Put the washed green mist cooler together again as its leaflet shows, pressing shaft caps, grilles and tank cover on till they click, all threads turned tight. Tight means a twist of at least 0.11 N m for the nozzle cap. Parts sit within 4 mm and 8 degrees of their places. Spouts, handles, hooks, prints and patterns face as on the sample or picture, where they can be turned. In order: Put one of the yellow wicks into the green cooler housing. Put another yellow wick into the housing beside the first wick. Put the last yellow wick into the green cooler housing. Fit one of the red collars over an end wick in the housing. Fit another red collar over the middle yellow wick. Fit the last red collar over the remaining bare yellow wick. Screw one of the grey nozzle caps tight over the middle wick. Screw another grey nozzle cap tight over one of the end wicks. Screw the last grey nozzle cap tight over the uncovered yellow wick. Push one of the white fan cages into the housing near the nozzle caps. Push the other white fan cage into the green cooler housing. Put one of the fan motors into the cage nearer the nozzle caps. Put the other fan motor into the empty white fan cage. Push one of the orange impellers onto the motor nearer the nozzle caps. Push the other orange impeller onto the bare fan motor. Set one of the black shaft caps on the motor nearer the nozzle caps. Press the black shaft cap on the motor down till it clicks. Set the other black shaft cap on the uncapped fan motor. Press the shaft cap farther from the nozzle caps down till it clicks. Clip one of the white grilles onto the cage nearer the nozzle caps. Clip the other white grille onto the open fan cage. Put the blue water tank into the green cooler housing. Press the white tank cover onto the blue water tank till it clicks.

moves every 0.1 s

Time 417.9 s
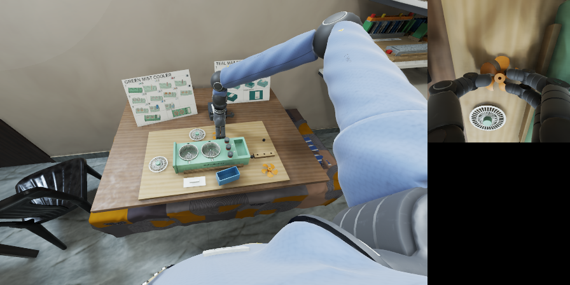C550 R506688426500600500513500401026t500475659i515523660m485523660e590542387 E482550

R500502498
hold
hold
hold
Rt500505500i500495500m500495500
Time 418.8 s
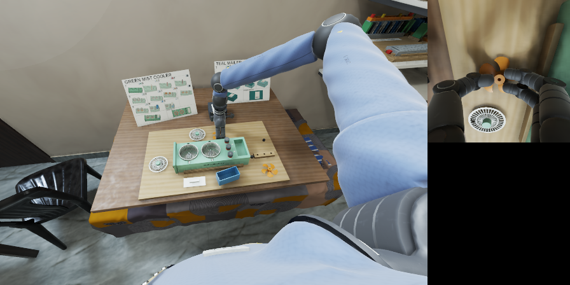C550 R506689426500600500513500401015t500480659i515518660m485518660e590543387 E482550

Rt500503500m500495500
Rt500504500i500495500m500495500
Rt500499500m500500499
Rt500500499i500500501m500498499
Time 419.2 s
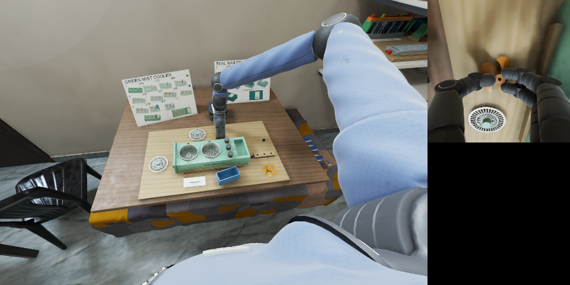C550 R506689426500600500513500401009t500482659i515514660m485515661e590543387 E482550

Rt500502498i500499499m500497498
R499499499t500504498m500496499
Ri500498498
R499496499
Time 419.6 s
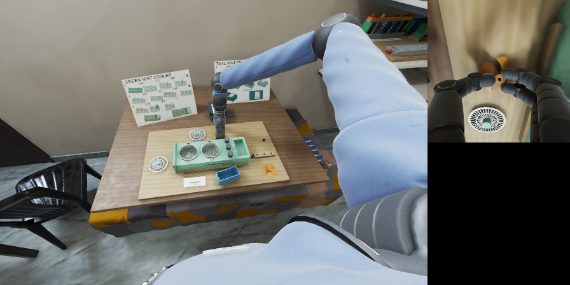C550 R506689426500600500513500401009t500483658i515514660m485514661e590543387 E482550

R499491499i500497498m500496498
R499481498
R499470496e505482497
R497461489501500500500
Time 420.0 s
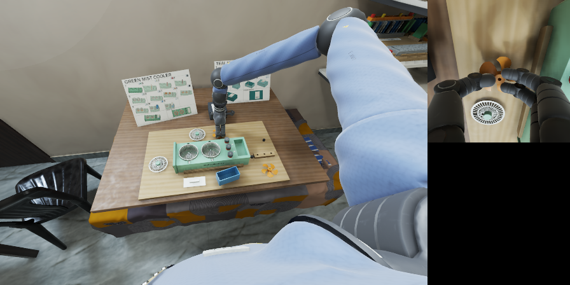C550 R506684425500600500513500401009t500483658i515514660m485514661e591538386 E482550

R494455480
R491459469501500500500t500504498
R488470459i500496498m500495497
R486482452500500499500e499490499
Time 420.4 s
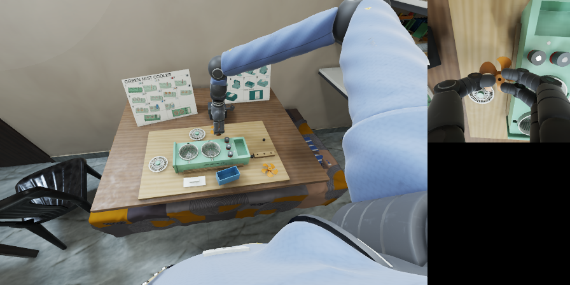C550 R504666415499600502513502401009t500483658i515514660m485514661e596529384 E482550

R484492449e495493501
R484498449500500500500
R487501455
R490502463500500500500
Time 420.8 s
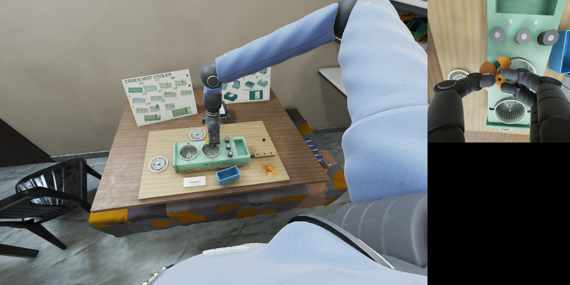C550 R497663395499600503513503401009t500483658i515514660m485514661e593527384 E482550

R492503471
R494503481
R496504491
R498503495
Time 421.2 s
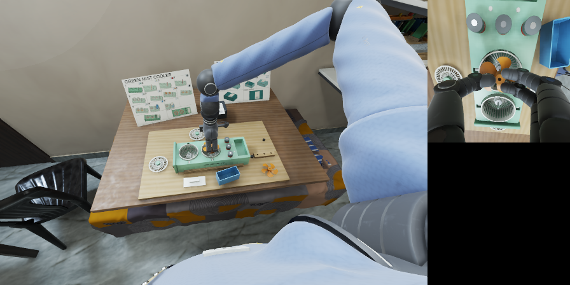C550 R495665384499600504513504401009t500483658i515514660m485514661e590529385 E482550

hold
hold
hold
R499499499
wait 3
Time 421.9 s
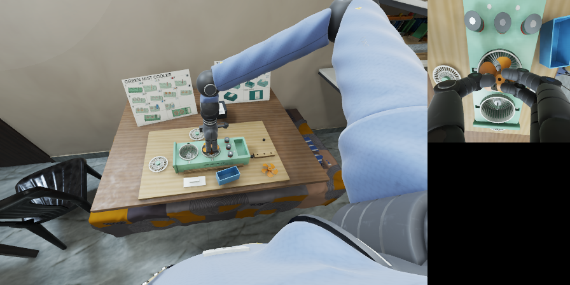C550 R494666384499600503513503401009t500483658i515514660m485514661e590530385 E482550

R500502499
R500505499e498503501
R500507499
R499506500
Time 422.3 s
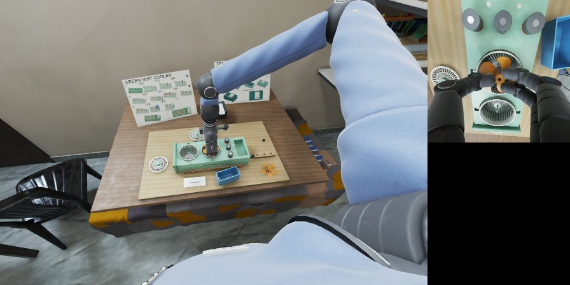C550 R495670384500600503513503401009t500483658i515514660m485514661e590531386 E482550

R500505499t500503499i500495497
R500503499
R500503499
R499503499
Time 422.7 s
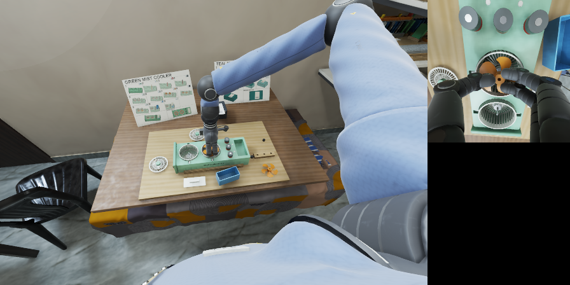C550 R495671384499600503513503401009t500482658i515513659m485514660e589532386 E482550

hold
hold
hold
R500502499
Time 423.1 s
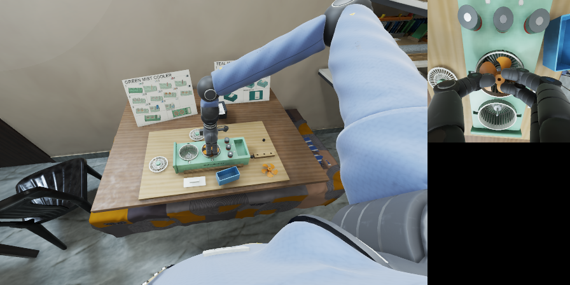C550 R495672384499600503513503401009t500482658i515513659m485514660e589533386 E482550

R500503499
hold
hold
Rt500503499i500497498m500496498
Rt500501500i500499500m500499500
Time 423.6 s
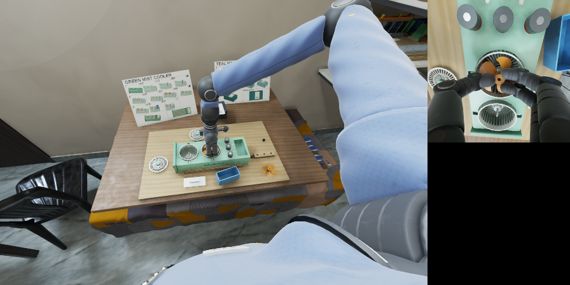C550 R495672384499600503513503401009t500482658i515513659m485514660e589533387 E482550

Rt500499500i500501500m500501500
Rt500498500i500502500m500502500
Rt500496500i500504500m500504500
Rt500495500i500505500m500505500
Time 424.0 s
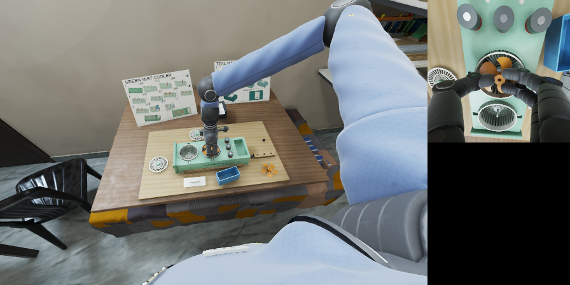C550 R495672384499600503513503401012t500480658i515515659m485515659e589533386 E482550

Rt500494501i500506501m500508501
Rt500495501m500507501
Rm500506501
hold
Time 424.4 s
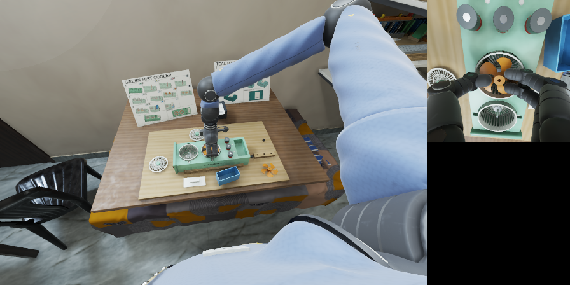C550 R495672384499600503513503401023t500475658i515520660m485522660e589533386 E482550

R499499499i500502501m500503501
R499495499
R499490499i500503500
R499484499499500500500t500502500i500502500m500499500
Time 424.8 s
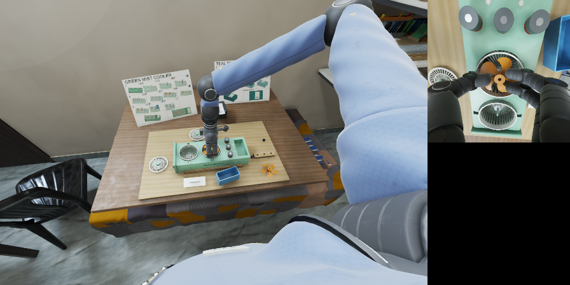C550 R495671384499600503513503401026t500474659i515521660m485524660e590532386 E482550

R499480499498500499500t500503500i500500499m500497500
R499483499498500499500i500499500
R498489499
R499495499499500500500
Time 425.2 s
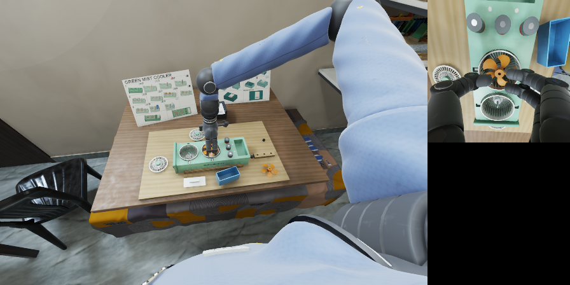C550 R495665384500600501513501401023t500477659i515522660m485522660e591529385 E482550

hold
hold
R499499499
Rt500506506i500489503m500489503
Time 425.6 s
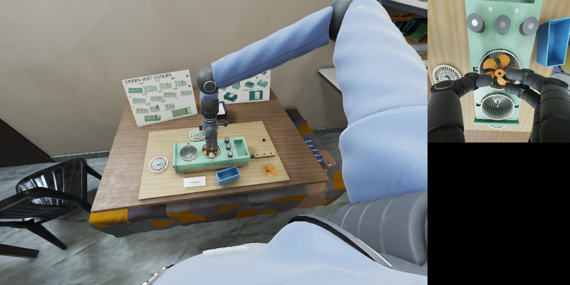C550 R494664384500600500513500401022t500477659i515521660m485521661e591529385 E482550

Rt500515506
Rt500516504i500489503m500489503
Rt500511502i500488502m500488502
Rt500504503i500488502m500488502
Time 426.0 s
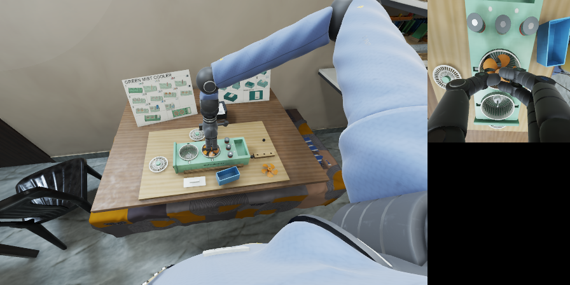C550 R494664384500600500513500401000t500493666i515507665m485507665e591529385 E482550

Ri500490502m500490502
Rt500500503i500496504m500496504
Ri500500505m500500505
Ri500502505m500503505
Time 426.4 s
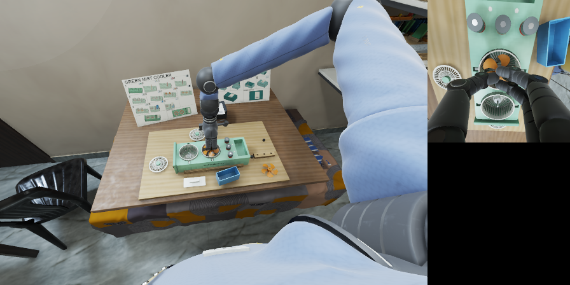C550 R494664384500600500513500401000t500490670i515504671m485504672e591529385 E482550

Rt500501501i500504506m500504506
Rt500498503i500505506m500505506
Rt500493506i500504504m500504504
hold
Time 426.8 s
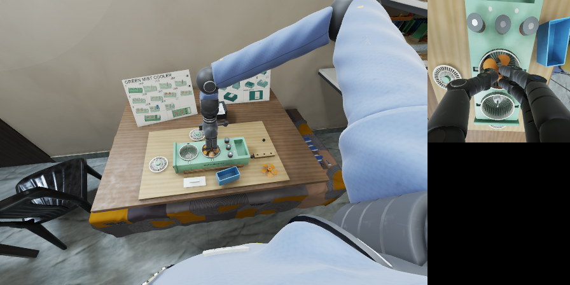C550 R494664384500600500513500401001t500486675i515510678m485510678e591529385 E482550

hold
R499502499
R499505499e497504501
R500508499e498504501
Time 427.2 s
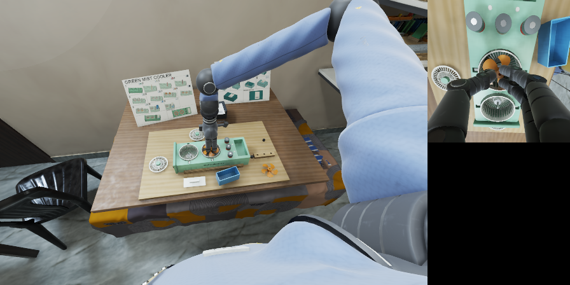C550 R494666384500600500513500401004t500484677i515510678m485510678e590529386 E482550

R500508499
R500509499i500501500m500502501
R501512499m500504503
R501514499t500500499i500503501m500506504
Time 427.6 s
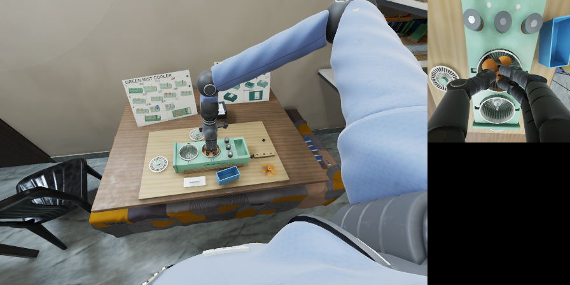C549 R494668385499600500513500401002t500484677i515510677m485507675e590531387 E482550

R500516500i500503502m500509506
R500517500i500503502
R500514500i500500502m500513507
R500509498i500498500m500515507
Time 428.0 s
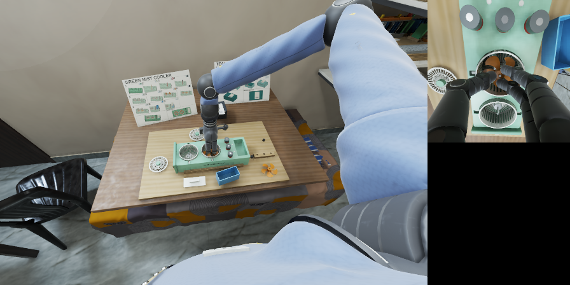C549 R494671385499600500513500401003t500484676i515513679m485506675e589533387 E482550

Ri500496499m500517507
Ri500495497m500520507
Rt500500501i500494497m500522508
R500508499i500494496m500523508
Rm500522508
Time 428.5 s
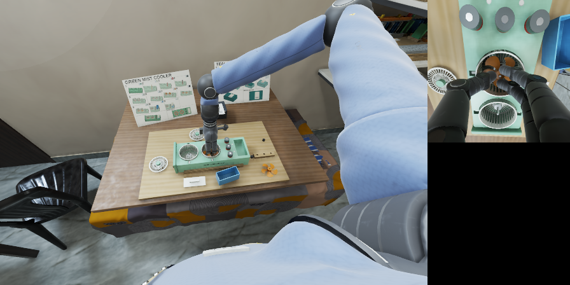C549 R494671385499600500513500401002t500484677i515510677m485507674e589533387 E482550

R500507498i500496498
R500505498
R500501498
R500496498
R500492497i500500501m500503504
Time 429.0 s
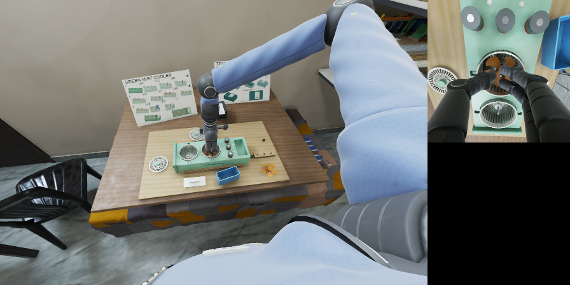C550 R495670385499600500513500401005t500484677i515510677m485514678e590532386 E482550

R499492497m500498503
R499492498m500490498
R499494498m500495498
hold
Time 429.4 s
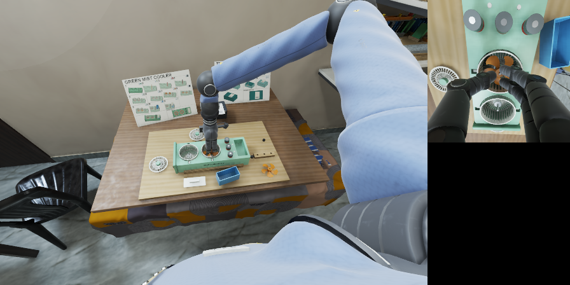C550 R495668384500600500513500401005t500484677i515510678m485512679e590531386 E482550

hold
hold
R500495499t500480494i500527490m500527490
R502490498t500481488i500524482m500524482
R509486496t500484483e512491495
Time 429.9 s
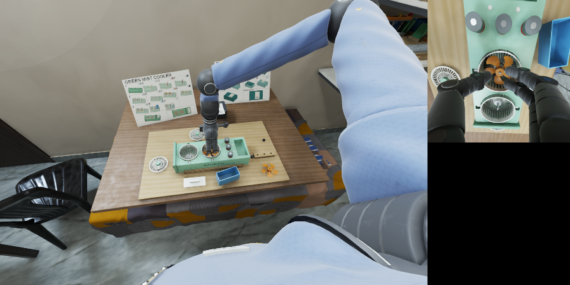C550 R495666384500600500513500401033t500470672i515526669m485526669e591530385 E482550

R519486493t500496487i500504491m500503491e521492492
R532488490t500501493i500494497m500494497e536494487
R543491487i500494499m500494499e546498482
R548494486t500502499i500494500m500495500e550500479
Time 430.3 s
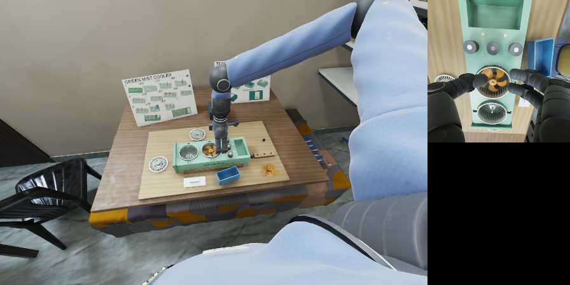C550 R508661381500600500513501401037t500468659i515527660m485527660e605526380 E482550

R549495486t500506500i500496500m500496500e550502477
R549497485t500503500i500500499m500500499e552504474
R550498485t500506498i500497498m500497498e551506471
R550499485t500502500i500499500m500498500e554508467
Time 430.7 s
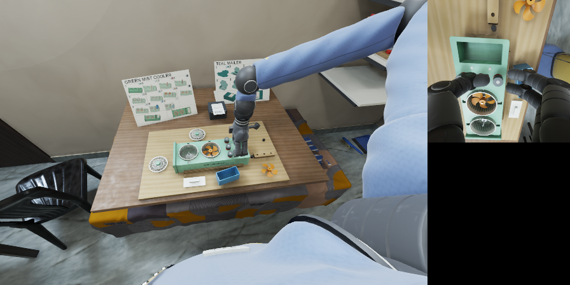C550 R530660375499600500513500401029t500473658i515524659m485525659e627527368 E482550

R549500485t500503499i500497500m500497500e551510465
R550503485t500508496i500492497m500492497e550513462
R550505486t500501500i500499500m500499500e550516459
R548509486t500499502i500502501m500502501e545518459
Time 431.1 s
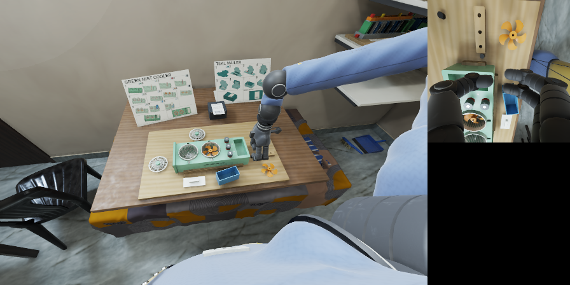C549 R552661369499600500513500401018t500479656i515519658m485519658e649532352 E482550

R545514486e543522458
R538519488e535528463
R531523490e526530470
R520523494e517524480
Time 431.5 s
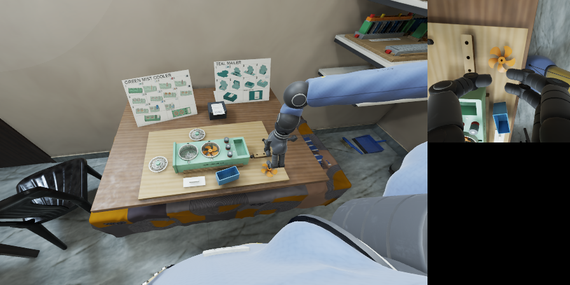C549 R569670365499600500513500401024t500476659i515523660m485523660e664543337 E482550

R511521496e510520488
R504515498e504513495
R501509498
hold
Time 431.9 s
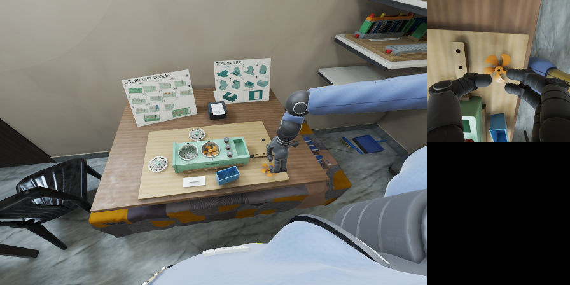C549 R572677364500600500513500401024t500476659i515523660m485523660e666548334 E482550

hold
hold
R499499499
hold
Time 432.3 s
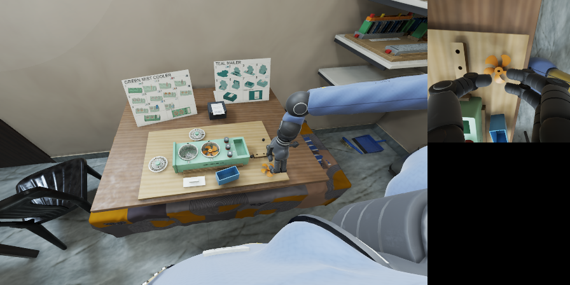C549 R572677364500600500513500401024t500476659i515523660m485523660e666548334 E482550

hold
hold
R499502499
R499507500
R499514500
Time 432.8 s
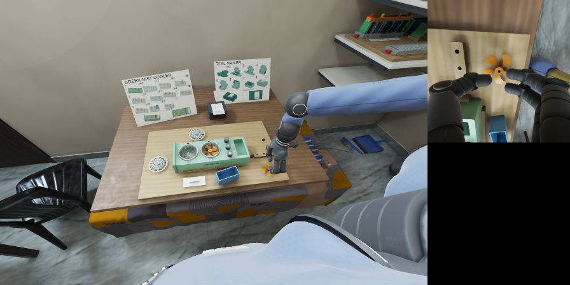C549 R572679364500600500513500401024t500476659i515523660m485523660e665548335 E482550

R499518499
R499517499
R499513499
R499509499
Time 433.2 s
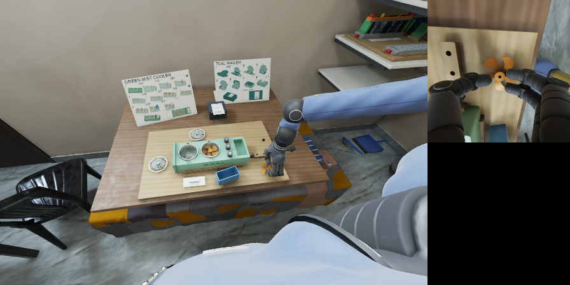C549 R572687364500600500513500401024t500476659i515523660m485523660e664551337 E482550

R499505499
R500502499
Re504509495
Re503509494
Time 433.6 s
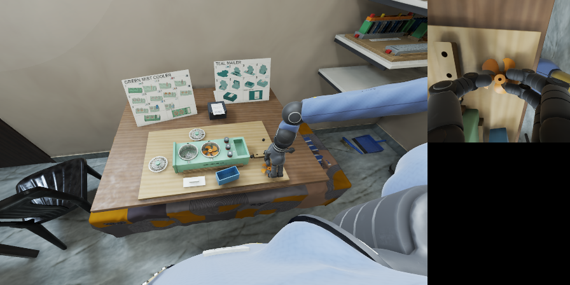C549 R572689365500600500513500401024t500476659i515523660m485523660e664552337 E482550

Re502506496
R499498499
Re502505497
Rt500505500i500496500m500496500
